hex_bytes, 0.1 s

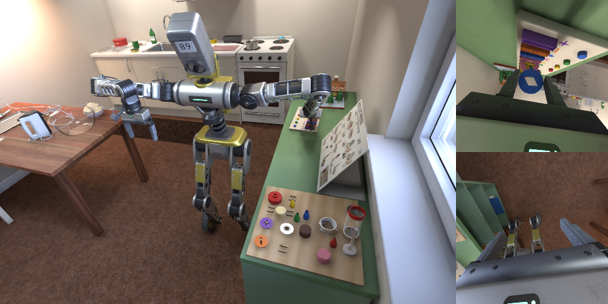R -412 525 882, 0 100 0, -94 0 35, 110. L 417 740 1304, 28 61 74, -94 0 35, 49. Base. Camera 831, -6 59 81, 100 10 0

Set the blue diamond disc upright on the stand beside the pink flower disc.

8008008008008008000007EA7FD81A8107F5814936800800800
